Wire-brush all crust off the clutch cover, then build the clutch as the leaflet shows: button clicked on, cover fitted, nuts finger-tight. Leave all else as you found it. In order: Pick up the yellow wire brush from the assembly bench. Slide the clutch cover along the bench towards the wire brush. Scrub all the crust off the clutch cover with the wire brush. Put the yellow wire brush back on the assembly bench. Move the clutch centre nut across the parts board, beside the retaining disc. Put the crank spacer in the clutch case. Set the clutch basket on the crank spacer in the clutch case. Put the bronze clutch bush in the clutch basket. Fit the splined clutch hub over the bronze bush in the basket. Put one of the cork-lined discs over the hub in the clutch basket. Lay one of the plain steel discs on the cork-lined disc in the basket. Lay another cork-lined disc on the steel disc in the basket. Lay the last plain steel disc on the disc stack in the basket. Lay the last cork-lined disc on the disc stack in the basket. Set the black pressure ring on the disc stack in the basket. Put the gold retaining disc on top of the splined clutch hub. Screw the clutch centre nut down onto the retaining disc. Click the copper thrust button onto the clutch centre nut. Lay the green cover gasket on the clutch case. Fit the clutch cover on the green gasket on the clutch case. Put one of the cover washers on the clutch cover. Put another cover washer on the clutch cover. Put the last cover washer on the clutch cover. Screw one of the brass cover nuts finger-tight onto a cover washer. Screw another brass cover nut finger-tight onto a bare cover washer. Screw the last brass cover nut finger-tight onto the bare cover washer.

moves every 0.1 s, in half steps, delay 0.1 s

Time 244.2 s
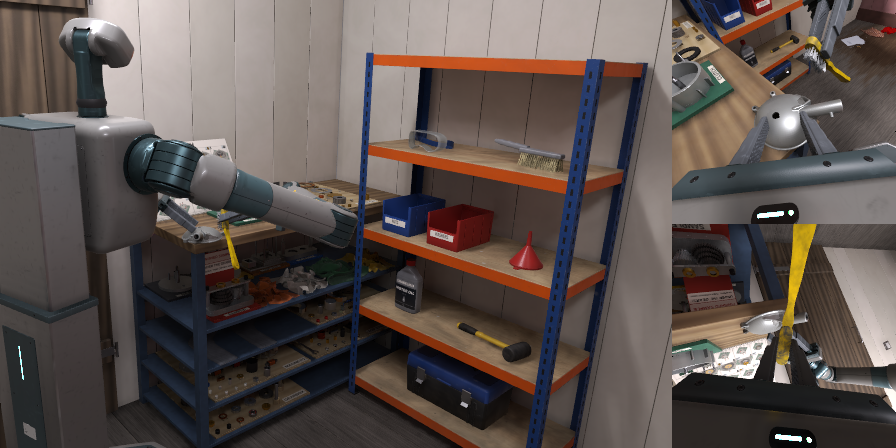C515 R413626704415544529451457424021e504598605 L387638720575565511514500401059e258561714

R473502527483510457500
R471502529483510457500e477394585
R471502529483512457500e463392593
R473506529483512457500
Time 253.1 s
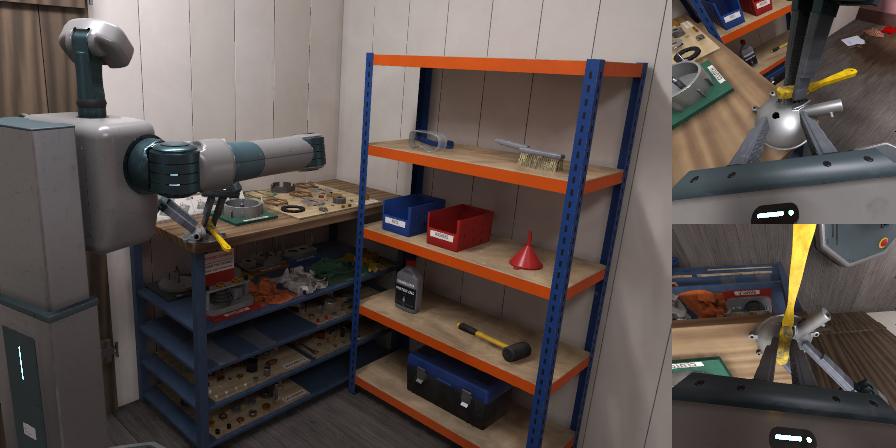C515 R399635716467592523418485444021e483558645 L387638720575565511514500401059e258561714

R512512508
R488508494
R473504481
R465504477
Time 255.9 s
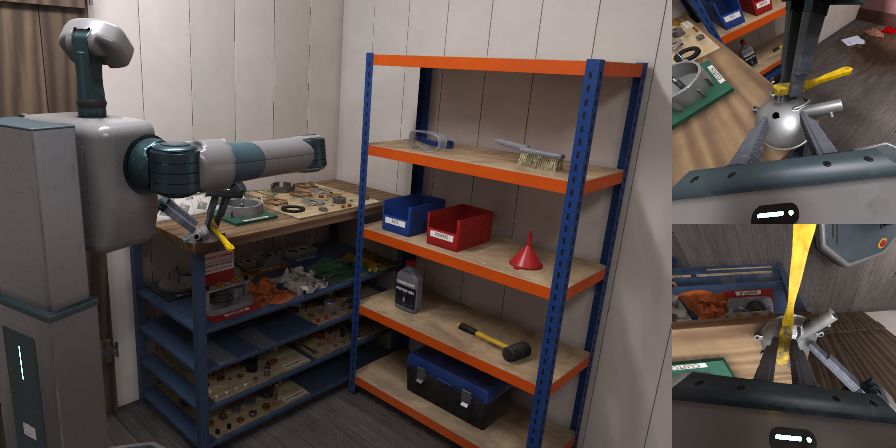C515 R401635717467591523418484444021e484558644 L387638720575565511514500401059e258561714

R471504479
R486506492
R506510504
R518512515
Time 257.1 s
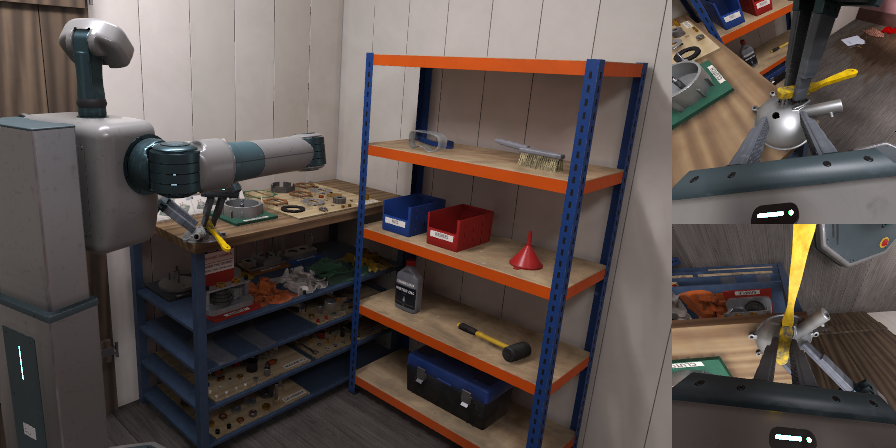C515 R398635715468592524418486444021e483558645 L387638720575565511514500401059e258561714

R523512519
R510510508
R490508494
R479506483
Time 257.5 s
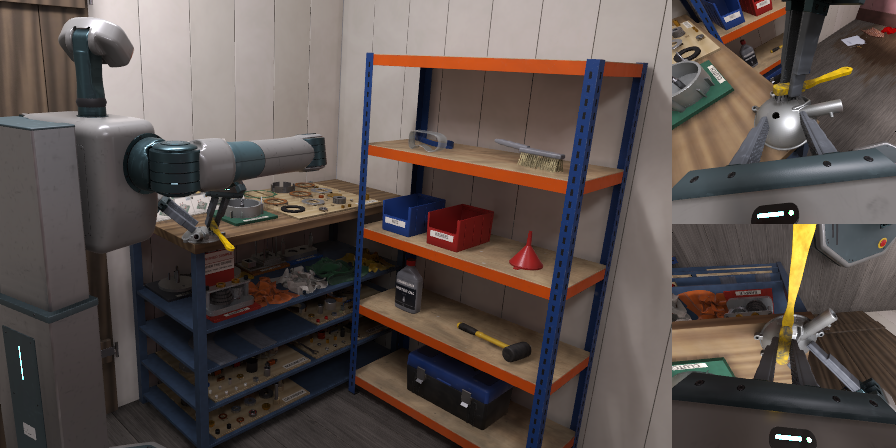C515 R401635717466591523418484444021e484558644 L387638720575565511514500401059e258561714

R471504479
R486506492
R504510504
R518512515
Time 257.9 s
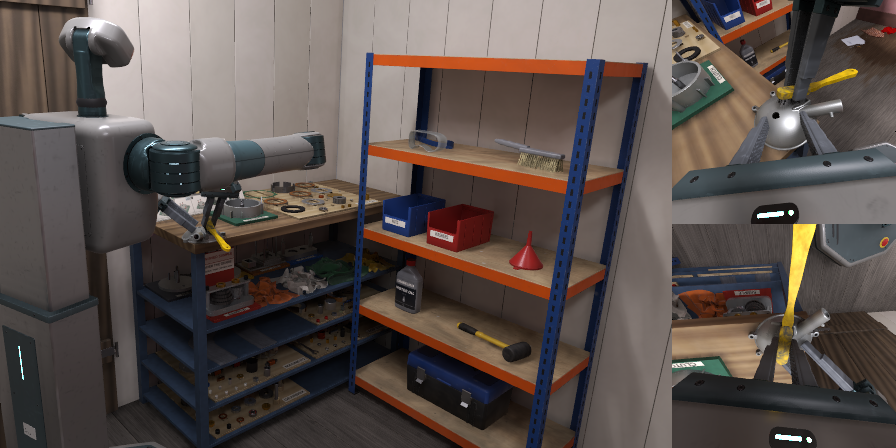C515 R398635715468592524418486444021e483557645 L387638720575565511514500401059e258561714

R523512519
R510510508
R492508494
R479506483
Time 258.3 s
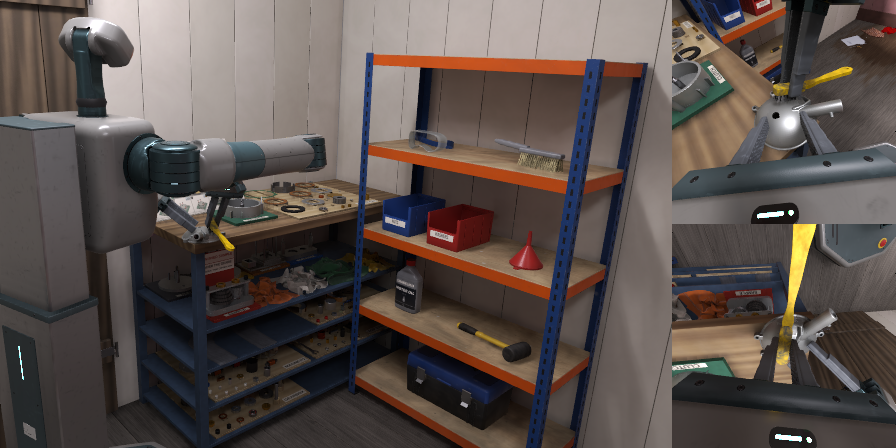C515 R401635717467591523418484444021e484558644 L387638720575565511514500401059e258561714

R471504479
R486506492
R504510504
R518512515
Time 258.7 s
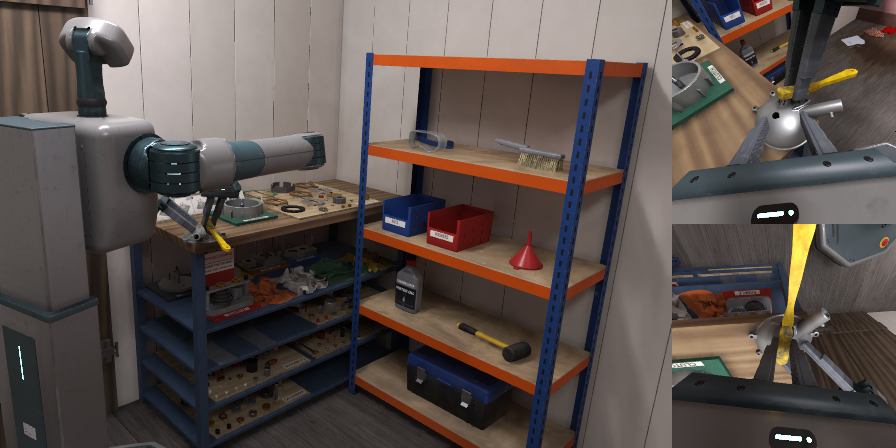C515 R398635715468592524418486444021e483557645 L387638720575565511514500401059e258561714

R523512519
R510510508
R490508494
R479506483
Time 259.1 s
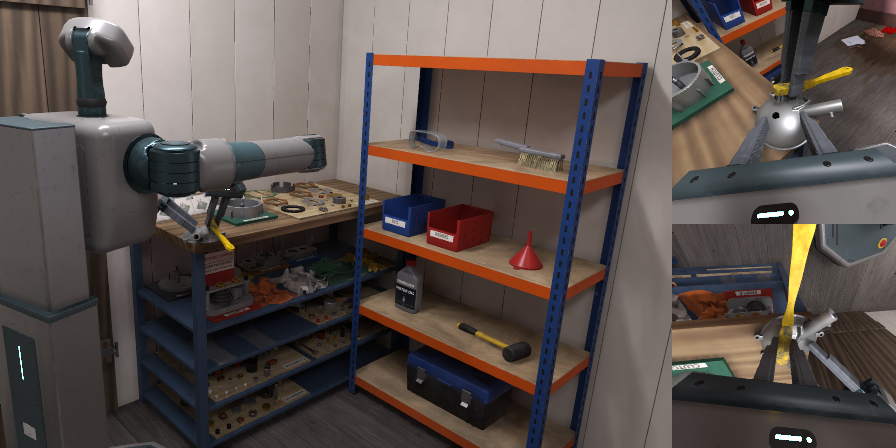C515 R401635717467591523418484444021e484558644 L387638720575565511514500401059e258561714

R471504479
R486506492
R504510504
R518512515
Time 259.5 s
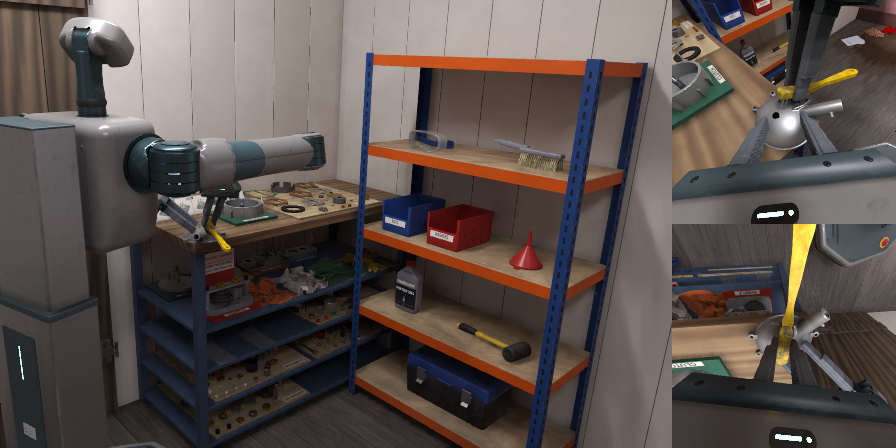C515 R398635715468592524418486444021e483557645 L387638720575565511514500401059e258561714

R523512519
R510510508
R490508494
R477504483e494490506
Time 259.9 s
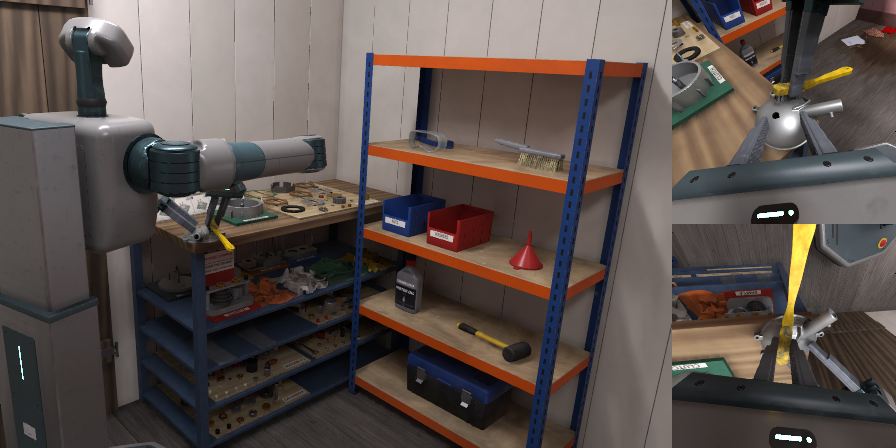C515 R401635717467591523418484444021e484559644 L387638720575565511514500401059e258561714

R471504479e492492508
R486506492e496500504
R506510504e500510500
R518512515e502516498
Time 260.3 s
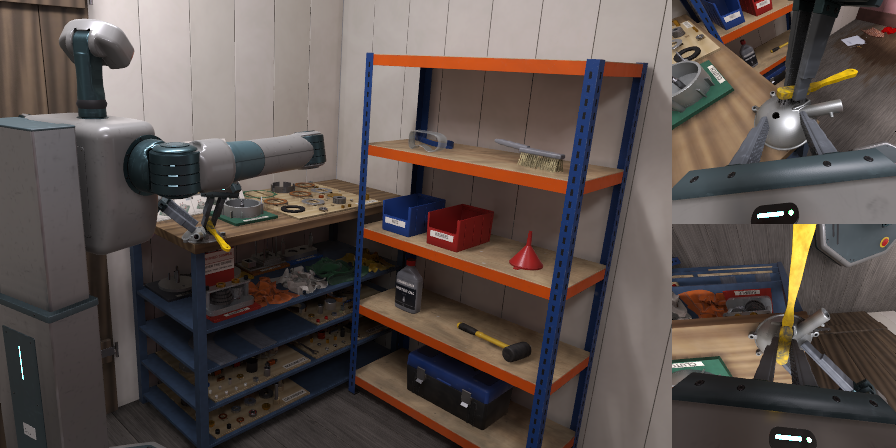C515 R398635715468592524418486444021e483556645 L387638720575565511514500401059e258561714

R523512519e504518496
R510510508e500512500
R494508496
R488506492
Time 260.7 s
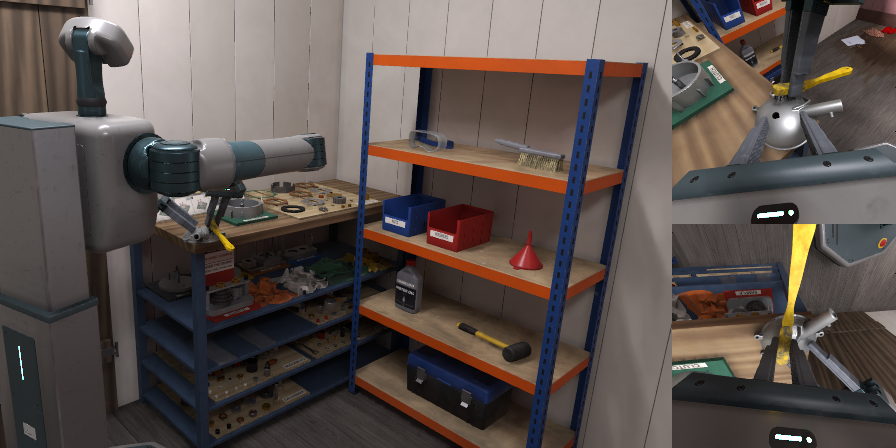C515 R401635717466591523419484444021e484558644 L387638720575565511514500401059e258561714

hold
R492508494
R494508496
hold
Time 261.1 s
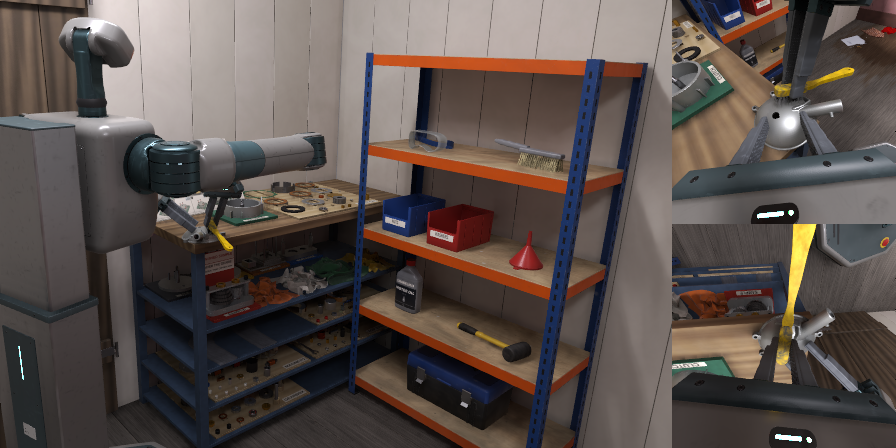C515 R400635717467591524418485444021e484557644 L387638720575565511514500401059e258561714

R496506496
R500498492496500502500
R504490488492500502500
R513490482480500503500
R517492475468502503500
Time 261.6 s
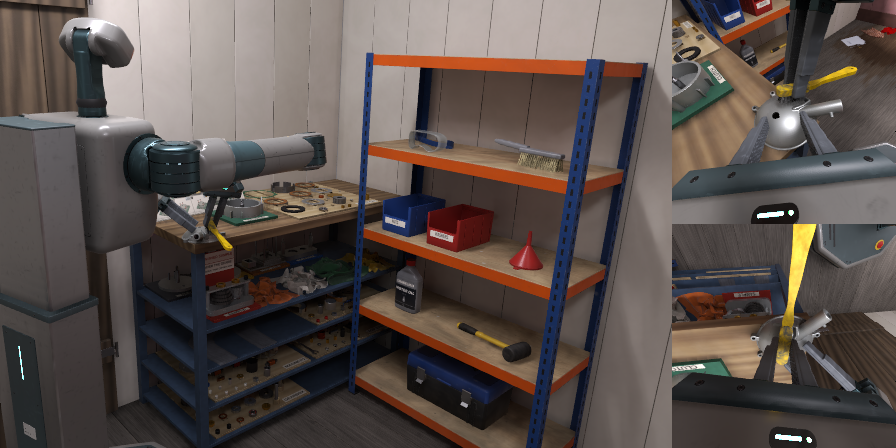C515 R400634715467592521418483445021e484557644 L387638720575565511514500401059e258561714

R517500469460502505500
R513504472460504505500
R505512480472502503500
R498518492484500501500
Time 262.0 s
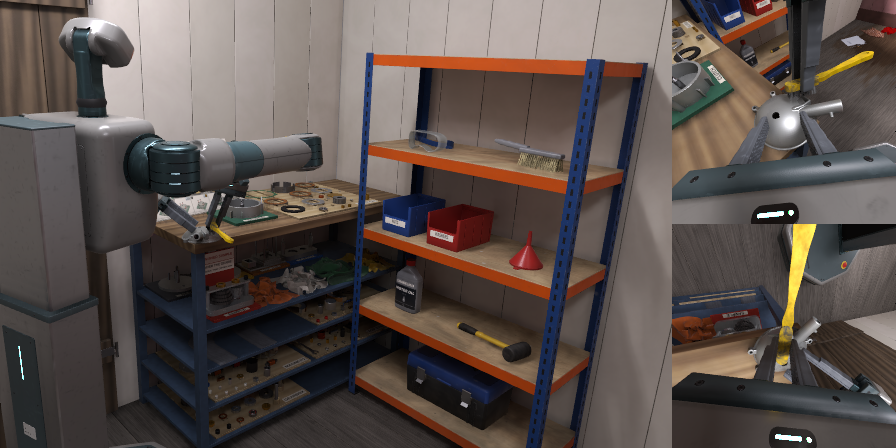C515 R403634711465593500418469452021e481558646 L387638720575565511514500401059e258561714

R487512516
R481502533
R492504514
R511510476
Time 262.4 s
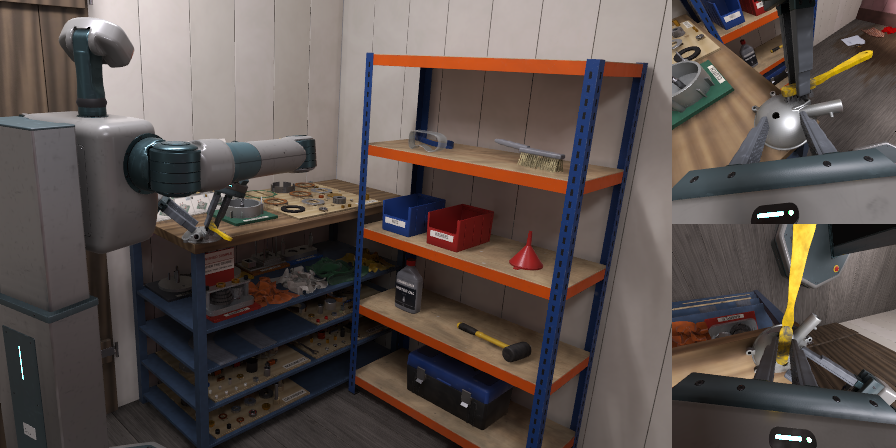C515 R401635713464593496418466453021e477560649 L387638720575565511514500401059e258561714

R526516447
R530516441
R511508476
R489502520
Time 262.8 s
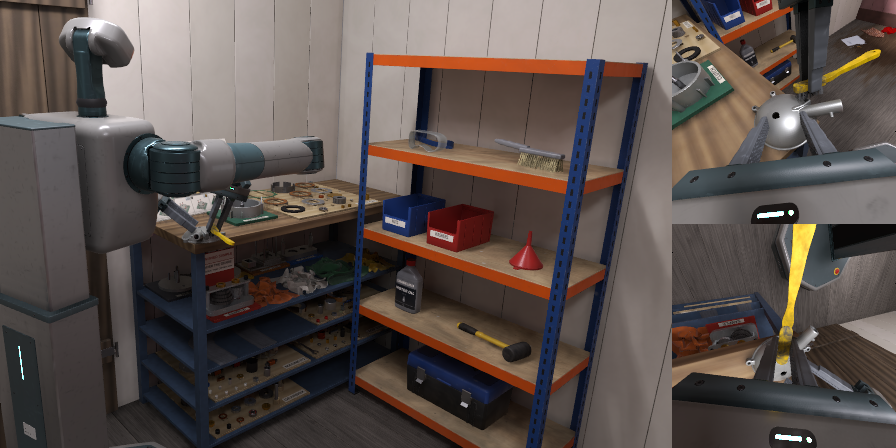C515 R405636706464593496418467453021e482560645 L387638720575565511514500401059e258561714

R472496549
R470496553
R487504520
R511510476
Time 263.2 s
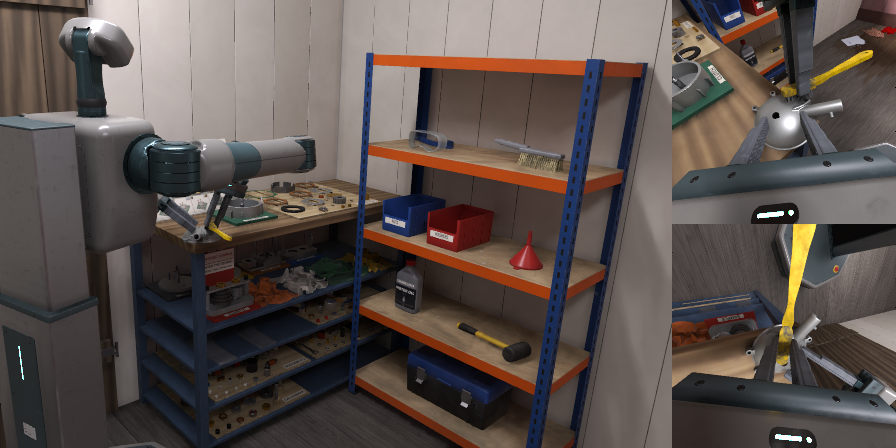C515 R400635713464593495418466453021e477560649 L387638720575565511514500401059e258561714

R528516447
R530516441e541496469
R511508476e508496494
R487500520
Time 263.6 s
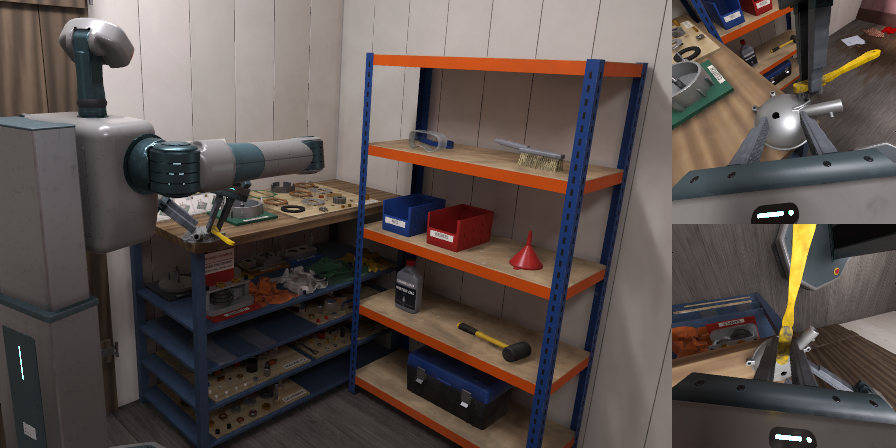C515 R405636706464593496418467453021e482560645 L387638720575565511514500401059e258561714

R472496549
R470496553
R489504520
R511510478
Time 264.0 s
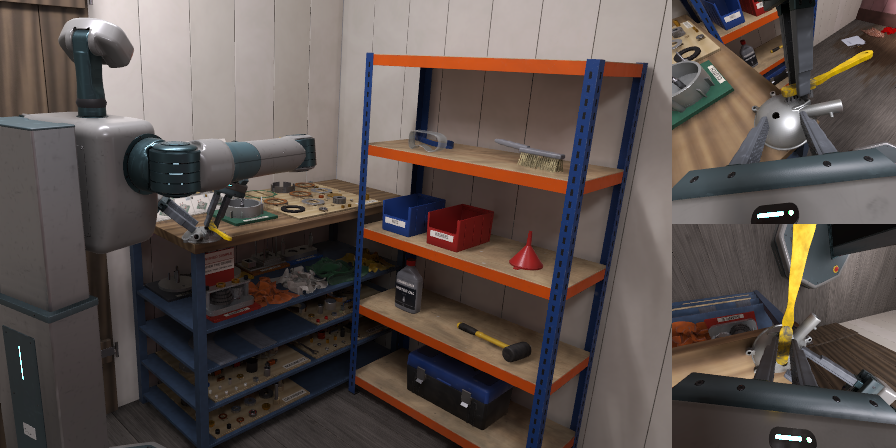C515 R400635713464593495419466453021e477559649 L387638720575565511514500401059e258561714

R530516451
R530516441
R511510476
R489502520
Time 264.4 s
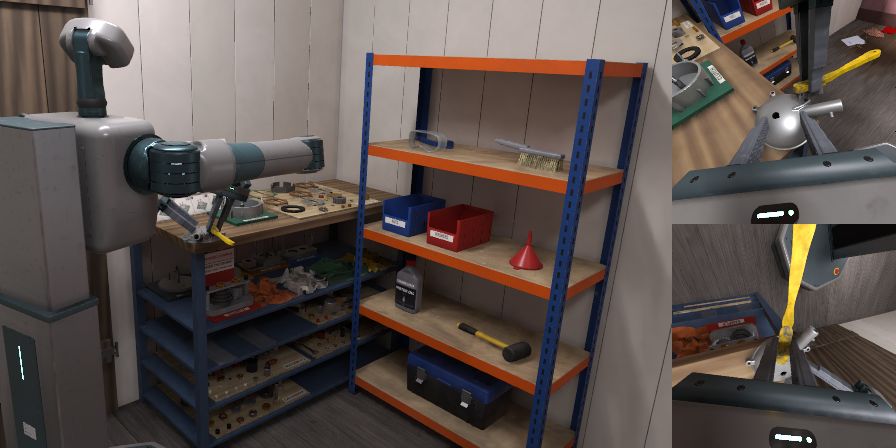C515 R404636706464593496418467453021e482559645 L387638720575565511514500401059e258561714

R472496551
R470496555
R487504520
R511510476
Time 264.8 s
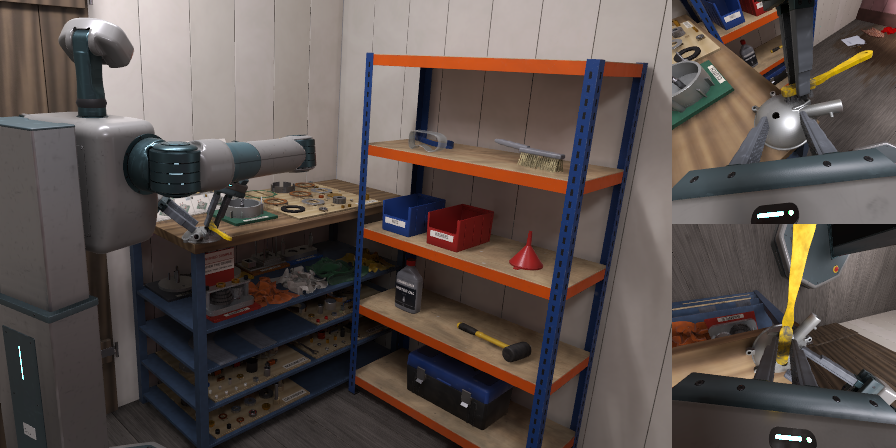C515 R400635713464593495418466453021e477560650 L387638720575565511514500401059e258561714

R528516445
R530516439
R511508476
R487502520
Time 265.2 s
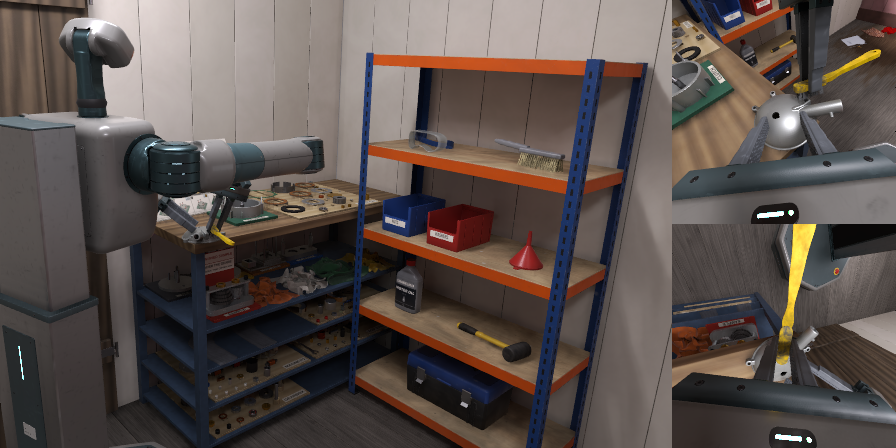C515 R404636706464593496418467453021e483560645 L387638720575565511514500401059e258561714

R472496551
R470496555
R487504520
R511510476
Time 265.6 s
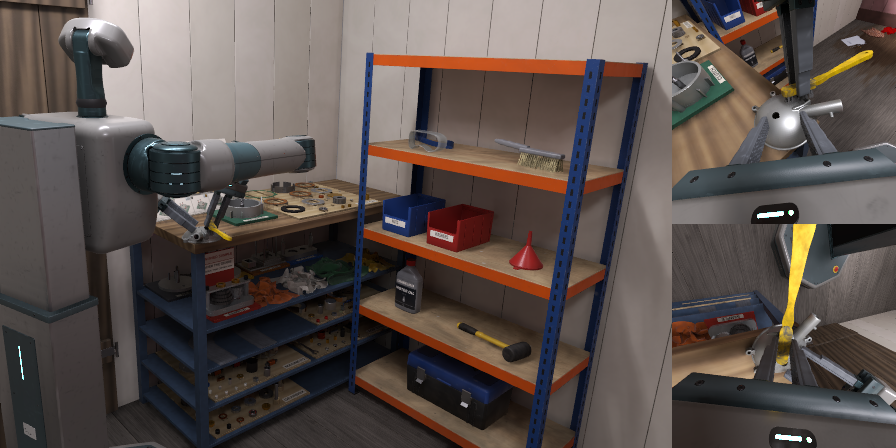C515 R400635713464593494419466453021e477560649 L387638720575565511514500401059e258561714

R530516451
R532516441
R511508476
R487502520
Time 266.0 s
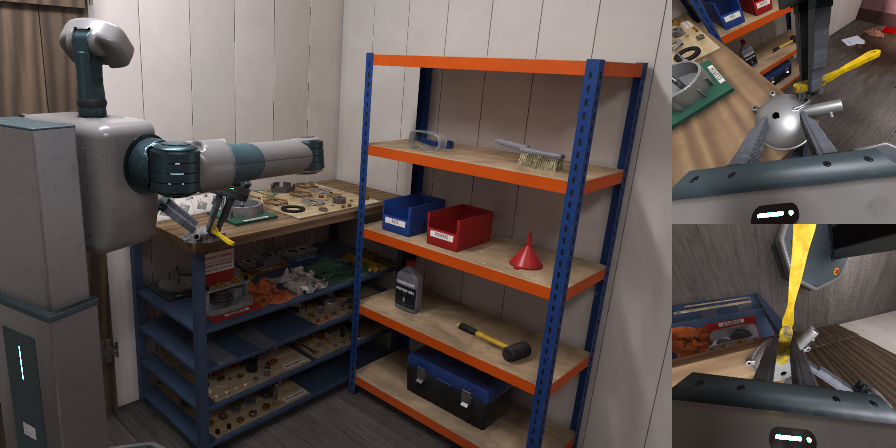C515 R405636706464593496418467453021e482560645 L387638720575565511514500401059e258561714

R472496551
R470496555
R487504520e482496511
R511510476
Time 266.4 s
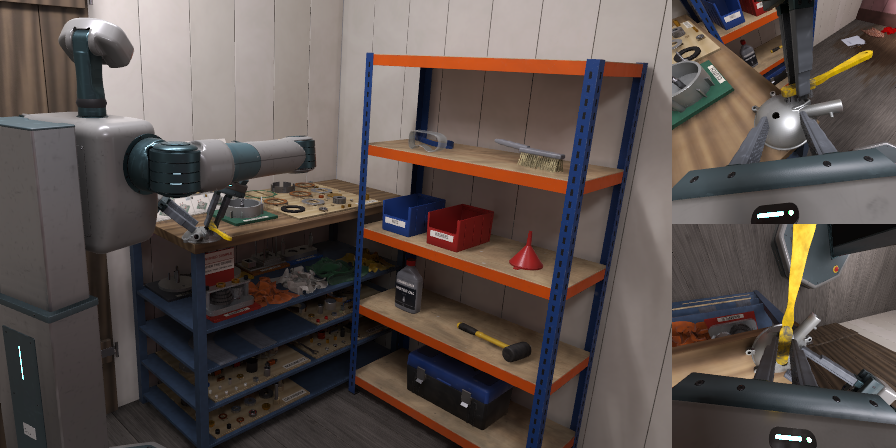C515 R400635714464593495418466453021e477560649 L387638720575565511514500401059e258561714

R528516445
R530516441
R513510476
R489502516
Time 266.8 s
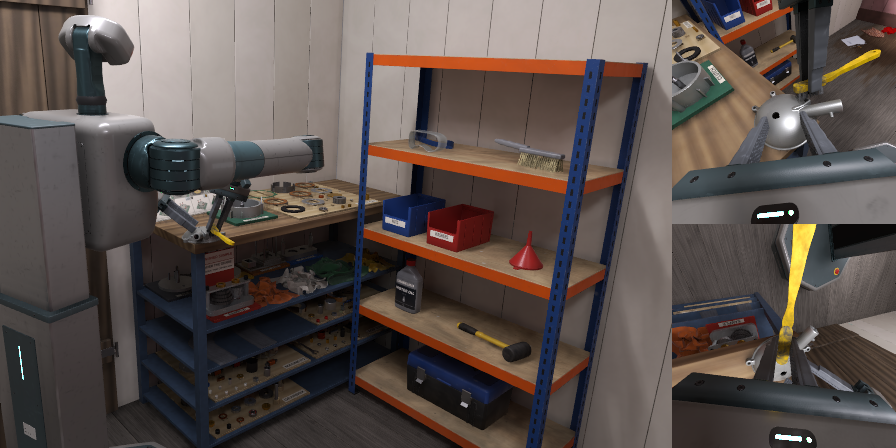C515 R404636706464593496418467453021e482559645 L387638720575565511514500401059e258561714

R483500527
hold
hold
R500506500
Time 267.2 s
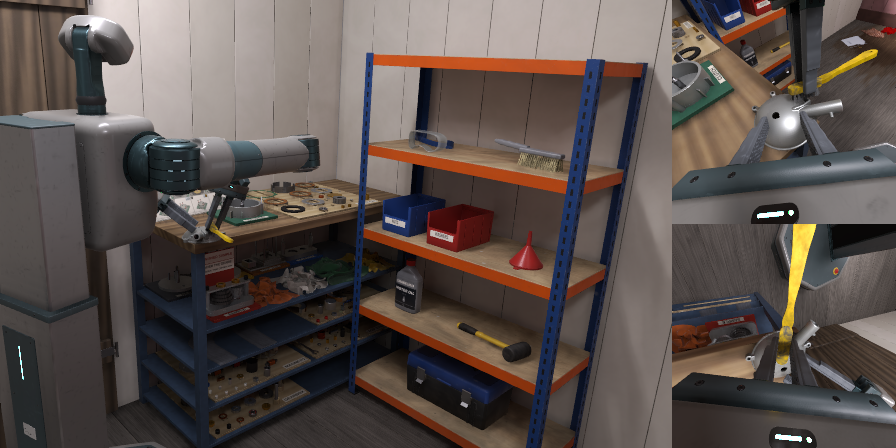C515 R402636709464593495418466453021e480559647 L387638720575565511514500401059e258561714

hold
R500504500 L500522498
R502498500 L498510496
R506488500 L496496496496498506500
R516472501504498500500 L494474494492492510500
